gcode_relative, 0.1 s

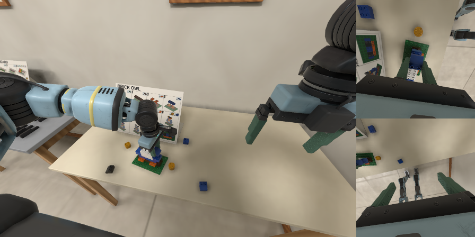R 397 -171 359, 0 0 -100, 0 -100 0, 110. L 475 173 120, 1 -1 -100, -98 18 -1, 31. Base. Camera 194 16 568, 74 15 -65, 19 -98 0

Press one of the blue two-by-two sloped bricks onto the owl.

T2 G91 G1 X0.4 Y0.6 Z-4.5 A0.0 B0.0 C0.0 S21.4
